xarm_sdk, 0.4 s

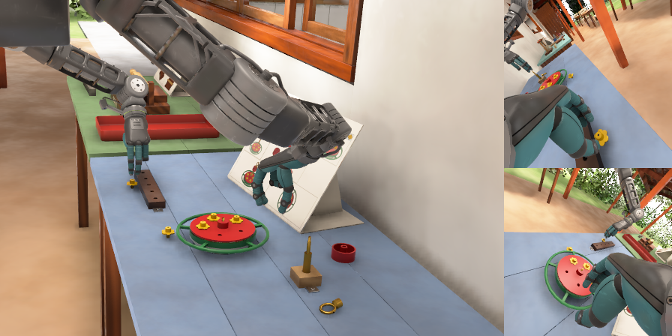R 473 -188 136, 0 3 -100, -26 96 3, 40, tips 15 19 125, 24 74 125, 7 74 125, -10 40 66. L 381 339 59, -1 -4 -100, 25 97 -4, 31, tips 15 -23 125, 23 -70 125, 7 -69 126, -10 -40 66. Base. Camera -281 -1199 640, 54 78 -32, 83 -55 6
right.set_servo_cartesian([473.1, -188.4, 136.0, 178.2, 0.5, -164.8])
right.set_gripper_position(353)
right.move_thumb(15.0, 19.5, 124.8)
right.move_index(24.0, 74.3, 125.4)
right.move_middle(6.5, 74.3, 125.5)
right.move_ring(-9.8, 39.8, 66.0)
left.set_servo_cartesian([381.1, 339.2, 59.3, -177.6, 0.0, 165.5])
left.set_gripper_position(277)
left.move_thumb(15.2, -23.4, 124.5)
left.move_index(23.4, -69.9, 124.9)
left.move_middle(6.6, -69.4, 125.6)
left.move_ring(-10.2, -40.4, 65.8)
base.move(0.0, 0.0, 0.0)

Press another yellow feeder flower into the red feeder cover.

right.set_servo_cartesian([473.0, -188.5, 136.0, 178.2, 0.5, -164.8])
right.move_thumb(14.9, 19.6, 124.8)
right.move_middle(6.5, 75.2, 125.5)
right.move_ring(-9.8, 40.1, 65.8)
left.set_servo_cartesian([380.6, 338.1, 55.4, -177.7, -0.2, 165.4])
left.set_gripper_position(258)
left.move_thumb(15.3, -26.4, 124.5)
left.move_index(23.4, -68.4, 125.4)
left.move_middle(6.6, -66.4, 125.7)
left.move_ring(-10.2, -40.4, 65.9)
base.move(0.0, 0.1, 0.0)
